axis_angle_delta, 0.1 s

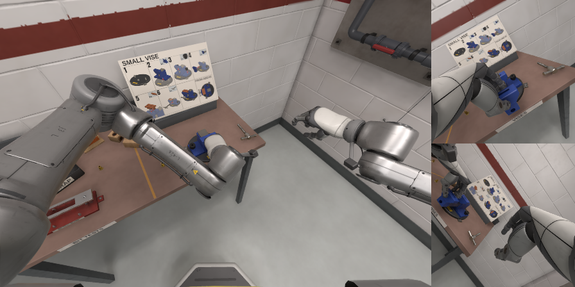R 565 -300 223, 54 13 -83, 57 68 47, 23, tips 14 23 134, 17 79 135, 7 47 80, -11 43 71. L 556 -21 104, 28 -7 -96, -89 -39 -23, 22, tips 16 -32 134, 24 -71 135, 6 -69 135, -12 -68 131. Base. Camera 134 -3 661, 64 0 -76, -1 -100 0

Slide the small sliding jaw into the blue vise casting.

right position: 0.0 0.0 0.0; rotation: -0.01 1.00 -0.07 0.1; gripper: 2.3; thumb: 0.0 0.0 0.0; index: 0.0 -0.1 0.0; middle: 0.0 0.0 0.0; ring: 0.0 0.0 0.0
left position: 0.4 0.3 0.3; rotation: 0.36 -0.93 0.06 0.4; gripper: 0.7; thumb: 0.5 -4.2 -2.0; index: -0.1 2.4 -0.9; middle: 0.0 1.2 -0.5; ring: 0.0 0.6 -0.2
base: 0.0 0.0 0.0
